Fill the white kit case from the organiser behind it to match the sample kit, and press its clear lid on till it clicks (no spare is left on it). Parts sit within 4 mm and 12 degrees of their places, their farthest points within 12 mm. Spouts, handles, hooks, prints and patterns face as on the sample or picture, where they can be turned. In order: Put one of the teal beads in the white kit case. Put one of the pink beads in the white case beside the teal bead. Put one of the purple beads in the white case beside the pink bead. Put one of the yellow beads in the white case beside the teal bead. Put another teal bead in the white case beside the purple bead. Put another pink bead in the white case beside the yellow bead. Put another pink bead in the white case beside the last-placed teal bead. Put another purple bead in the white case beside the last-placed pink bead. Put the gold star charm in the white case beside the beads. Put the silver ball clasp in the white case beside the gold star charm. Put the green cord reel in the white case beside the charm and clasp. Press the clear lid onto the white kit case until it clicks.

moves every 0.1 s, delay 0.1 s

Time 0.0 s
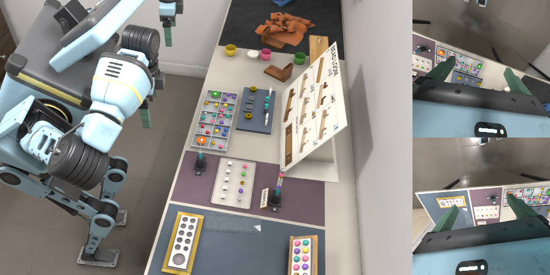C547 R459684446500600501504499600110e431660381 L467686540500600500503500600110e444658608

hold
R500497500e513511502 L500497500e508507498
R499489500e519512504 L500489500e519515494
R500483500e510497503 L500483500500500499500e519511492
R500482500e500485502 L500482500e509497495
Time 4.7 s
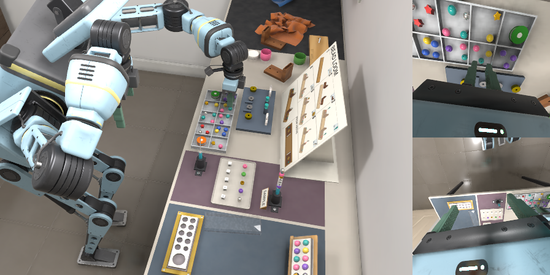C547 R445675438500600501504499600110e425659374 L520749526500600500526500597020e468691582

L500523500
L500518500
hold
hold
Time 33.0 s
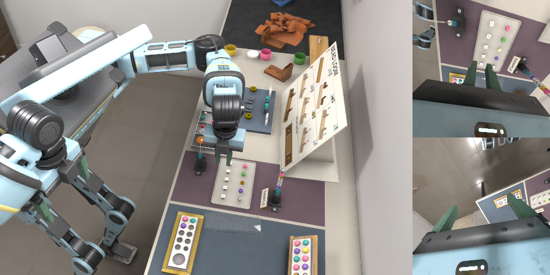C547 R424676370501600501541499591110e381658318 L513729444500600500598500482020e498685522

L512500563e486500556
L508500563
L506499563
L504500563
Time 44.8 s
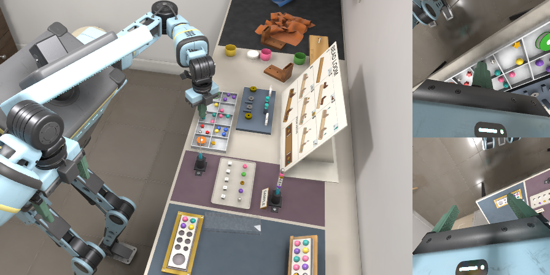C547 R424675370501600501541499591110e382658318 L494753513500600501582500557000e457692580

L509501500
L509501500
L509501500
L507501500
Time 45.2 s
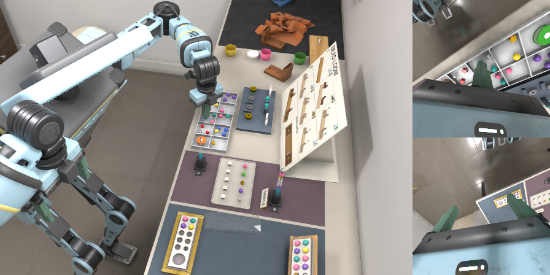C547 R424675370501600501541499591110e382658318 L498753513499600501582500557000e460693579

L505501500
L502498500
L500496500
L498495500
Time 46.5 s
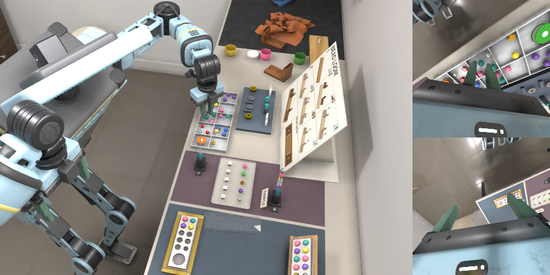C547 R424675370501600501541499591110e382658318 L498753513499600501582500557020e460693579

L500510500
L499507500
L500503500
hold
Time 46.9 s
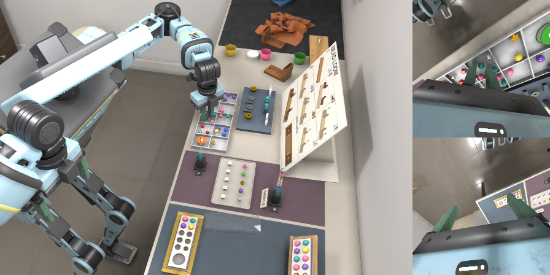C547 R424675370501600501541499591110e382658318 L498756513499600501582500557020e460693579

hold
L500500500500500500490
hold
hold
hold
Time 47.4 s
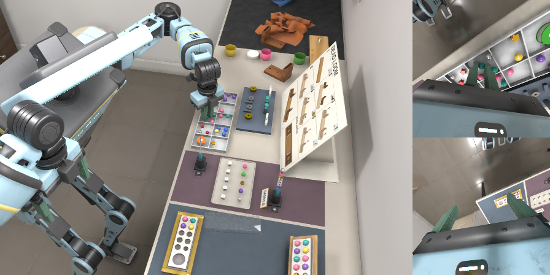C547 R424675370501600501541499591110e382658318 L498756512499600501582500557014e460693579

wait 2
L500490500
L500480500
L501470498
L503463494
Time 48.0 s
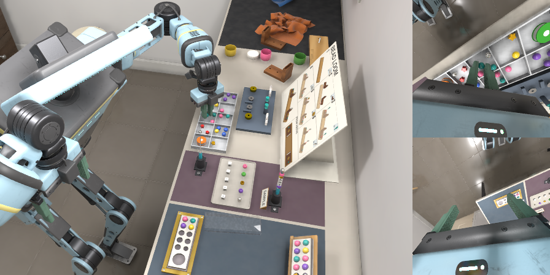C547 R424675370501600501541499591110e382658318 L498751512499600501582500557014e460693579

L509459482500502500500e521492486
L516461469500503500500e535490475
L523472457500503500500e543489464
L526484450500503500500
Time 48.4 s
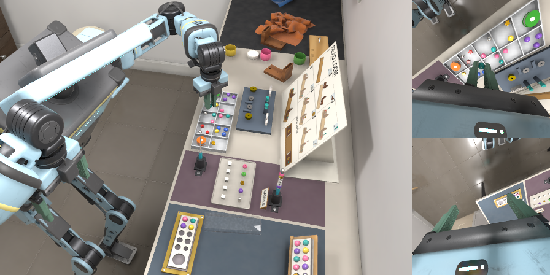C547 R424675370501600501541499591110e381658318 L502734505500600500583500555014e468689573

L526490447500504499500
L523495445500504499500
L516498443500504500500
L507500441499504500500e526496448
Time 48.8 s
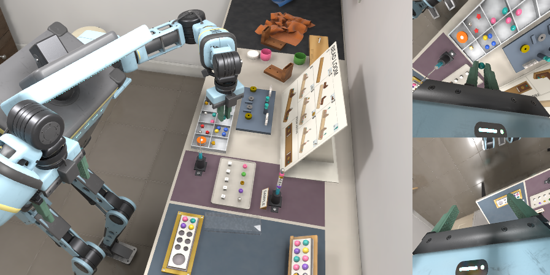C547 R424675370501600501541499591110e382658318 L513729482500600501586500550014e486686553

L496501441499503499500e520494451
L487500443499503499500e516496451
L480500445500504500500e512495453
L476500445500504500500
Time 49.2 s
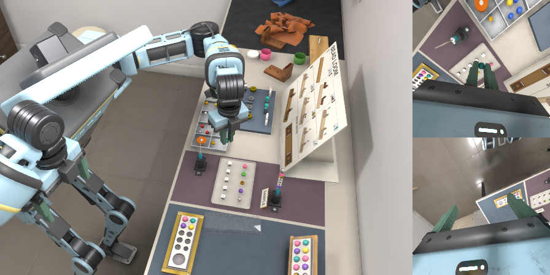C547 R424675370501600501541499591110e382658318 L512729453500600501589500545014e498684525

L474500446499504500500
L472501447499504500500
L471501448500504500500
L471502448500504500500e495496447
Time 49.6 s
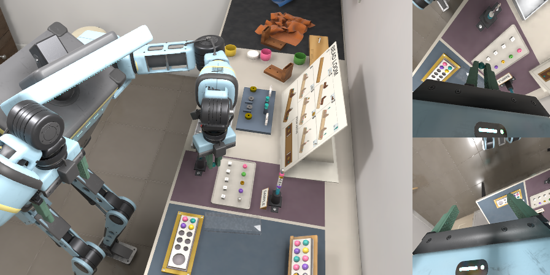C547 R424675370501600501541499591110e382658318 L502729432500600501591500540014e499683508

L471504448499504500500e492498450
L471508449499503500500e488500449
L472516452500502500500
L475524455
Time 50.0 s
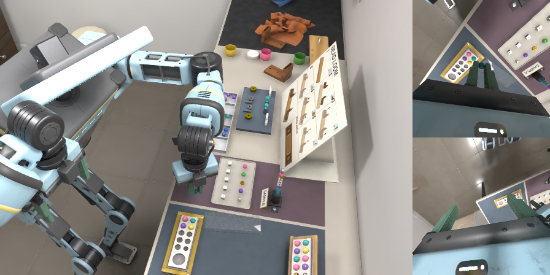C547 R424675370501600501541499591110e382658318 L490731409500600501594499535014e496683485

L482536468500501500500
L490537481499501500500
L496532492
L499522497
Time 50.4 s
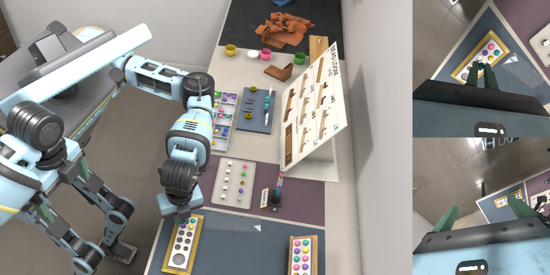C547 R424676370501600501541499591110e381658318 L482744394501600501594499534014e491690470

L500511499
hold
L500500501
hold
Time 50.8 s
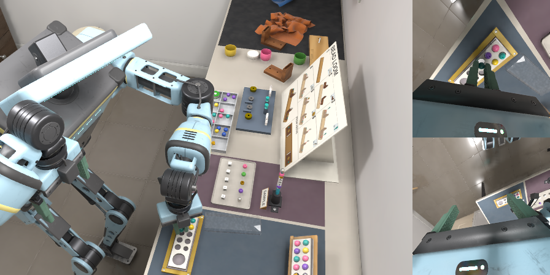C547 R424675370501600501541499591110e381658318 L481751393501600501594499534014e490694469

hold
L500503500
L500506500
L500508500
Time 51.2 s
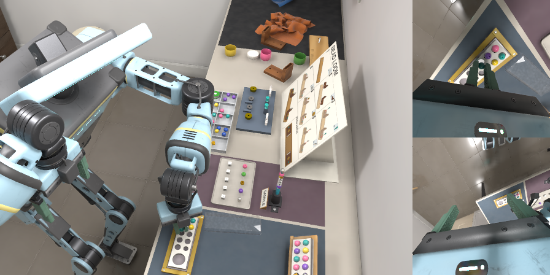C547 R424675370501600501541499591110e381658318 L481751394501600501594499534014e490694470

L500509499e500501499
L500507499
L500502500
hold
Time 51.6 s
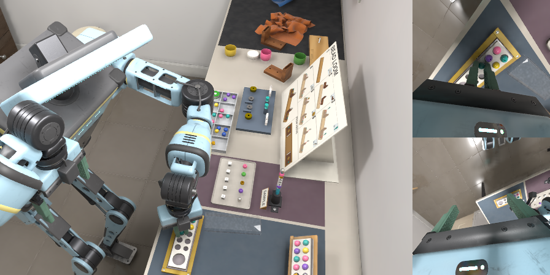C547 R424676370501600501541499591110e382658318 L481755393501600501594499533014e490695469

hold
L500500500500500500510
L500500500500500500506
hold
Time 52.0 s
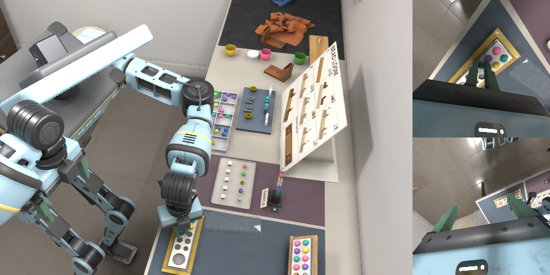C547 R424675370501600501541499591110e382658318 L481754393501600501594499534024e490695469

hold
hold
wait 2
L500493500
L500484500
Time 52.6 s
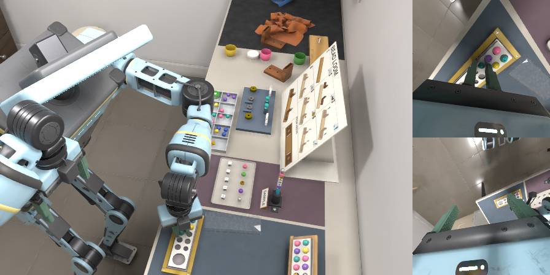C547 R424675370501600501541499591110e382658318 L481754394501600501594499534020e490694469

L502473502
L505464506500498500480
L515459516500495500500
L525461527500492500500e511477527
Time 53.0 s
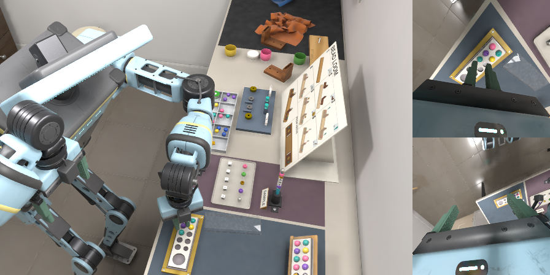C547 R424675370501600501541499591110e382658318 L483741395501600501593499536004e492687473

L533472537500489500500
L538483542500487500500
L539492545501486500500
L537496547501486500500e509497546
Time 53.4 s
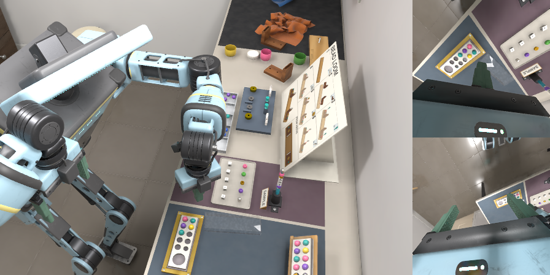C547 R424675370501600501541499591110e382658318 L498730412501600500586499551000e498683491

L532498550500486500500
L527498553500487500500
L520500556500487500500
L515500558500486500500e496500556
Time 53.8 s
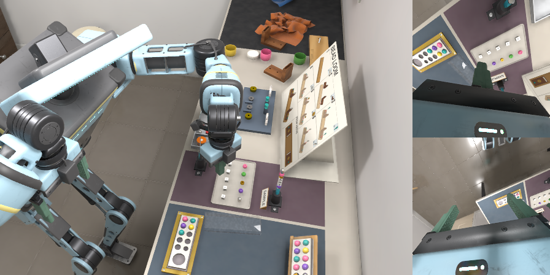C547 R424675370501600501541499591110e381658318 L511729435500600500573499568000e499683514

L510500559501486500500
L507500559501487500500
L505501560500487501500
L503500560500486501500
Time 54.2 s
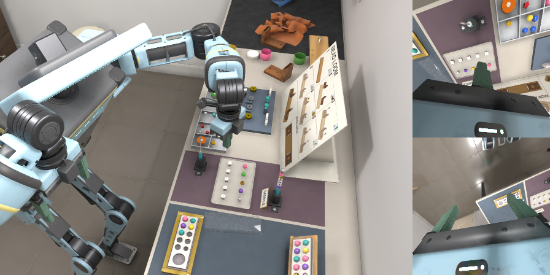C547 R424676370501600501541499591110e381658318 L514729458501600501560499580000e496684532

L501500560501486500500
L499501560501487500500
L497503560500487500500
L496507559500487500500
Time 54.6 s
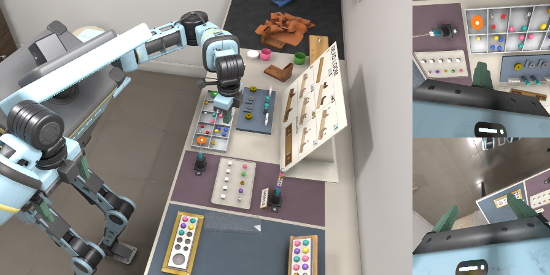C547 R424675370501600501541499591110e381658318 L514729488500600500539500592000e481687560

L496514557500490500500
L496521552500494500500
L497530539
L498535524
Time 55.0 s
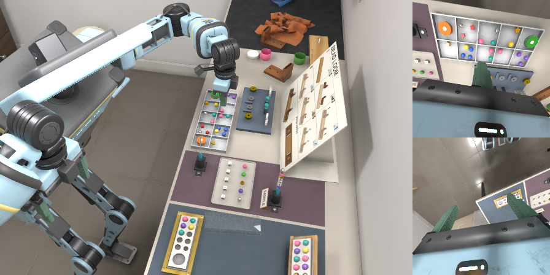C547 R424675370501600501541499591110e381658318 L512735510500600500528500596000e468690573

L500530512501499500500
L500522504
L500511500
L500503500
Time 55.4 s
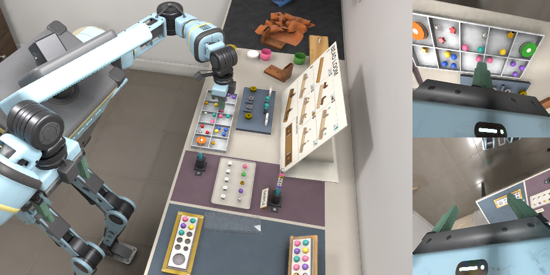C547 R424675370501600501541499591110e381658318 L511749517500600501526499596000e463692577

L500500500
hold
L500501500
L500505500
L500510499
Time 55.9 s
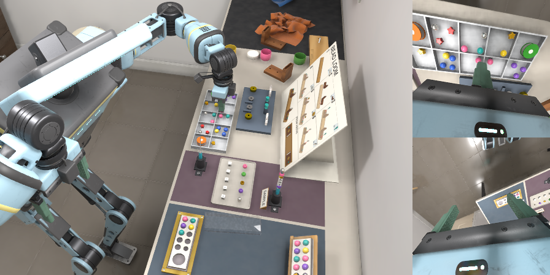C547 R424675370501600501541499591110e381658318 L511749517500600501526499596000e463692577

L500511499
L500509499
L499505498
L498502495
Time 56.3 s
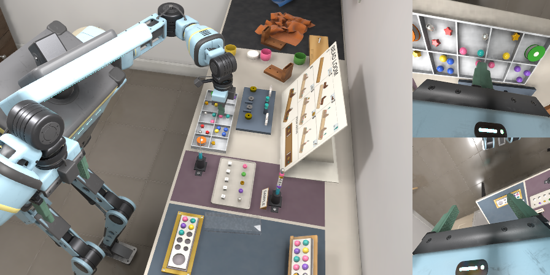C547 R424675370501600501541499591110e381658318 L511753516500600501526499596000e463692576

L497501493
L496501491
L496501491
L496501492
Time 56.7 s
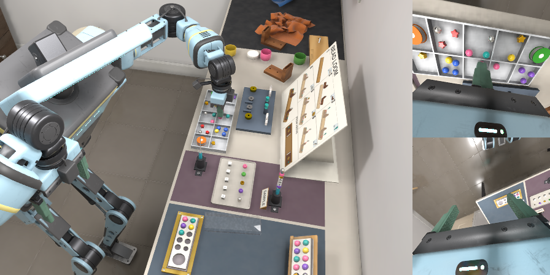C547 R424675370501600501541499591110e381658318 L510753513500600501526499596000e465693576

L497501494
L498501496
L499498498
L499496499
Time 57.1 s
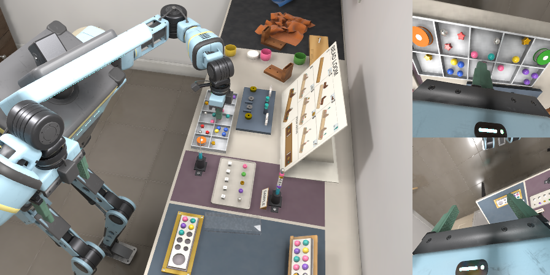C547 R424675370501600501541499591110e381658318 L509753511500600501526499596000e466693575

L500496501
L501497503500500500520
L502498504
L502500504
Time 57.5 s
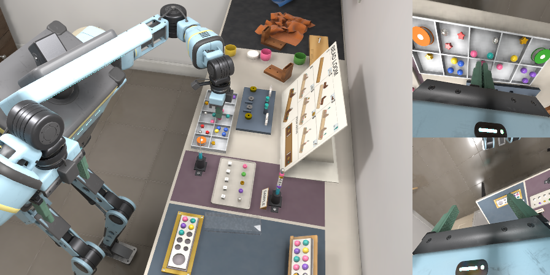C547 R424675370501600501541499591110e381658318 L509752512500600501526499596016e466693575

hold
hold
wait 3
L502500499
L504501499
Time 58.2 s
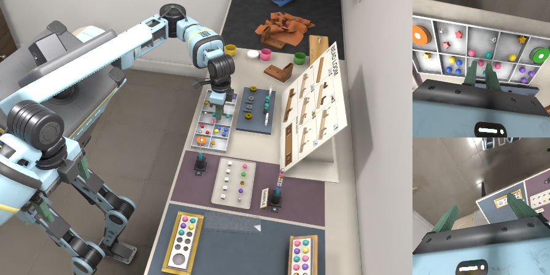C547 R424675370501600501541499591110e381658318 L509752512500600501526499596020e466693575

L503502499
L501503500
L500507500
L499510500
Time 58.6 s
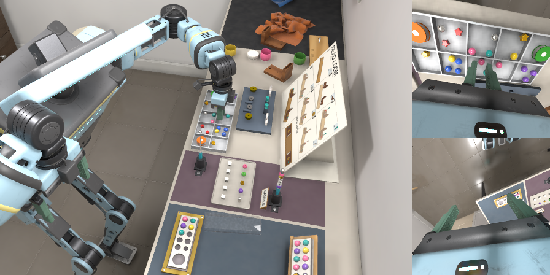C547 R424675370501600501541499591110e381658318 L510753512500600501526499596020e466693575

L500507500
hold
L500500500
hold
L500500500500500500490
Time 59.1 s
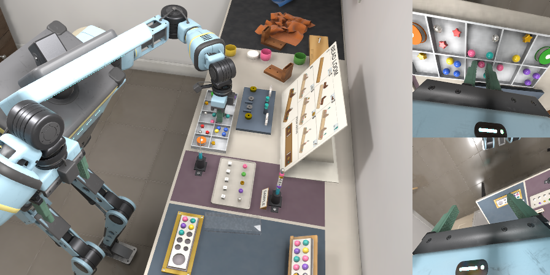C547 R424675370501600501541499591110e381658318 L510756512500600501526499596020e466693575

hold
hold
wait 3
L500491500
L500480500
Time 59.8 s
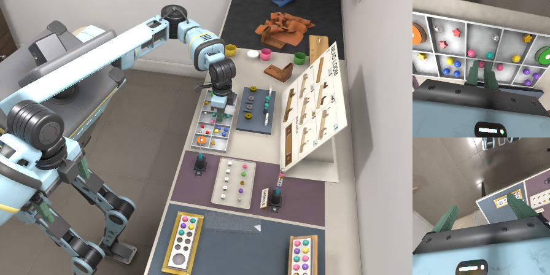C547 R424675370501600501541499591110e381658318 L510755512500600501526499596014e466693575

L500469497
L501461492500502501500
L503458477500505501500
L505460462500507500500
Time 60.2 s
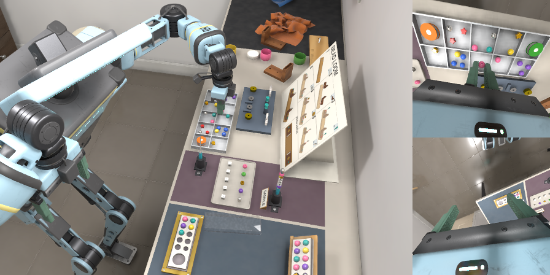C547 R424675370501600501541499591110e381658318 L510743510500600500527500596014e467692574

L507472449500509500500e538493461
L508484441500511500500e539494454
L507492437500511500500e537494448
L505496436500511500500
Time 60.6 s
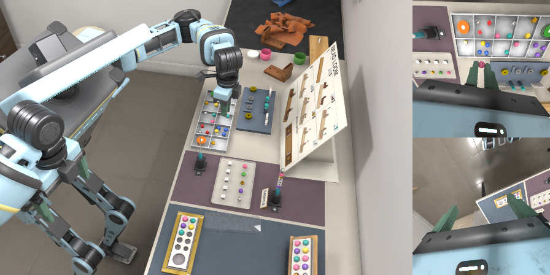C547 R424676370501600501541499591110e381658318 L514730489500600501540500592014e483689558

L500499436500511499500
L495501437499511499500
L492500438499511500500
L489500438500511500500e512495445
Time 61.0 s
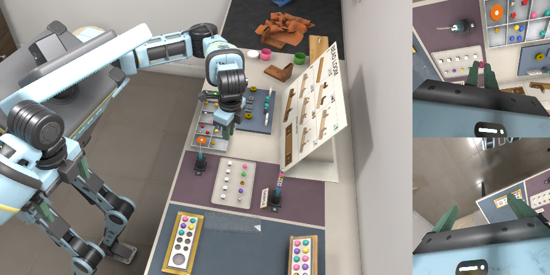C547 R424675370501600501541499591110e381658318 L514729458500600501557499582014e497688528

L486501438500511500500
L483500438499511500500
L479501440499511500500
L475501442499511499500
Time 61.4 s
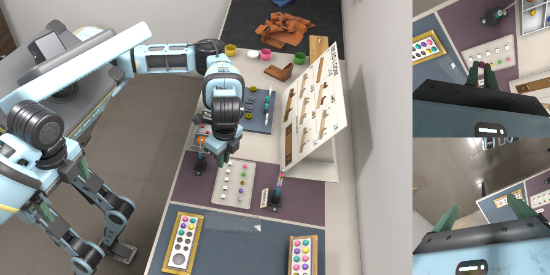C547 R424676370501600501541499591110e381658318 L508729430500600501570499572014e499687502

L471504444500511499500e491497447
L469507446500510500500e488498449
L469514449499507500500e485504450
L471524453499505500500e483511454
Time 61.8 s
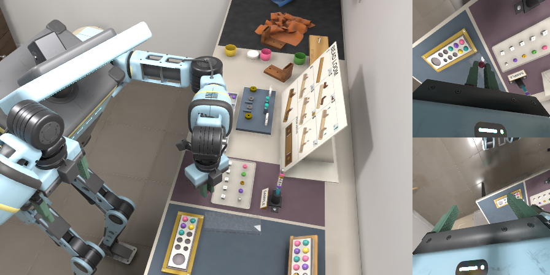C547 R424676370501600501541499591110e381658318 L496732406501600501580499560014e494687479

L478532465e486515468
L487540479e491520481
L495533491
L498523497
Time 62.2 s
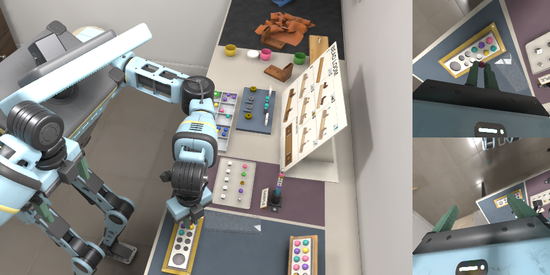C547 R424676370501600501541499591110e381658318 L488744393501600501582499557014e490693469

L499512500500501500500
hold
hold
hold
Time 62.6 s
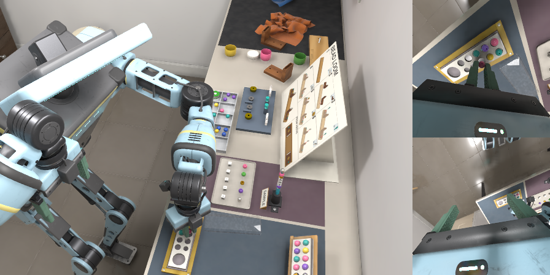C547 R424675370501600501541499591110e381658318 L487751392501600501583499556014e490696468

L501502500
L501505500
L500509500
L500510500
L500507500
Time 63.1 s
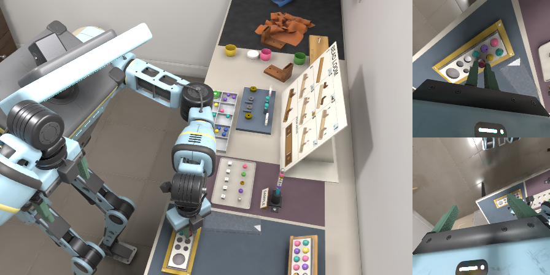C547 R424675370501600501541499591110e381658318 L487753392501600501583499556014e490698469

hold
hold
hold
L500500500500500500510
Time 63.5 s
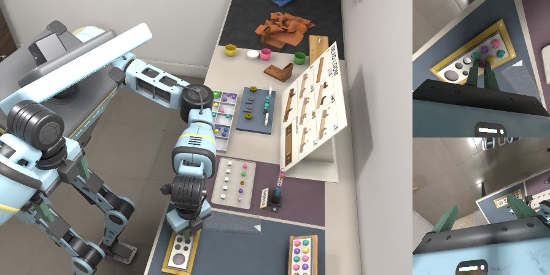C547 R424675370501600501541499591110e381658318 L487754392501600501583499556014e490698469

L500500500500500500506
hold
hold
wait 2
L500493500
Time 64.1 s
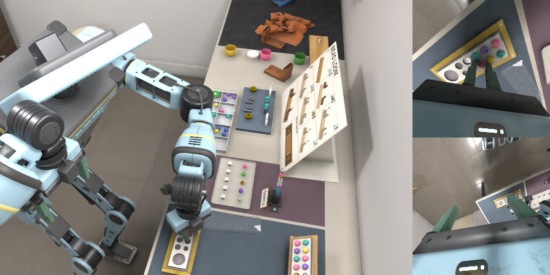C547 R424675370501600501541499591110e381658318 L487754392501600501583499556020e490698469

L500484500
L502471503500501500500
L505462507500502500480
L515459518500505500500e509476516
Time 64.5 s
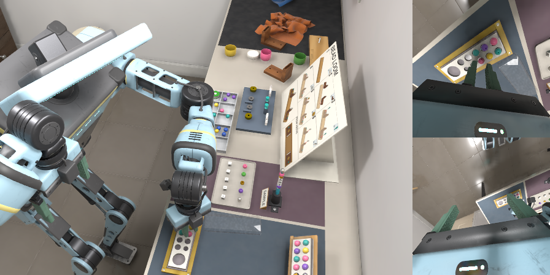C547 R424675370501600501541499591110e381658318 L488748392501600501583499556020e490695469

L524461530500508500500e513477528
L532472539500510500500e515486538
L536484545500512501500e515494543
L536493549501512501500e513500546
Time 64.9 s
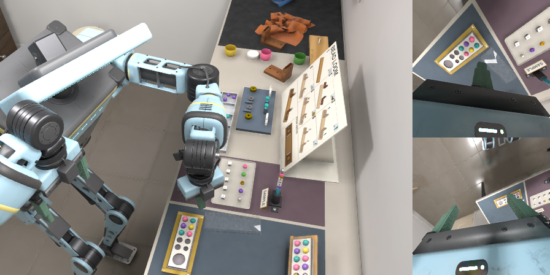C547 R424675370501600501541499591110e381658318 L497731404501600500588499547000e495686481

L534495551500512500500e510500548
L526498555500512500500e507501552
L519500559501512500500e504503554
L511501561501512500500e500504556
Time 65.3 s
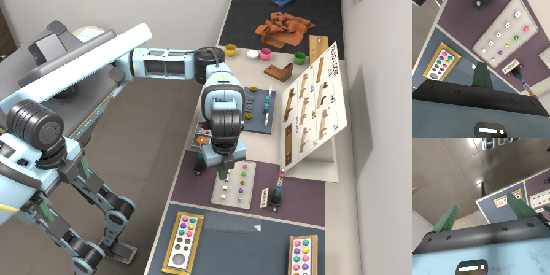C547 R424675370501600501541499591110e381658318 L512729431500600500596500527000e500687509

L506499561500512500500e495502558
L502499561500512500500e490501559
L498501561501512500500
L495501561501512500500
